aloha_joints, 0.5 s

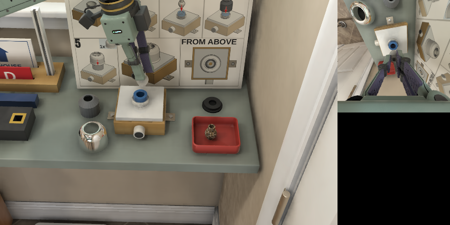R joints -2 111 85 77 63 88 -144, 648 -414 141, -9 -21 -97, 92 -40 1, 12. Torso joints 602. Camera 1 -317 691, 67 -17 -72, -23 -97 1
[-0.031, 1.943, 1.486, 1.344, 1.094, 1.540, -2.521, 0.10, 0.602]

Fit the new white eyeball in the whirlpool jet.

[-0.049, 1.924, 1.500, 1.378, 1.103, 1.520, -2.523, 0.00, 0.602]
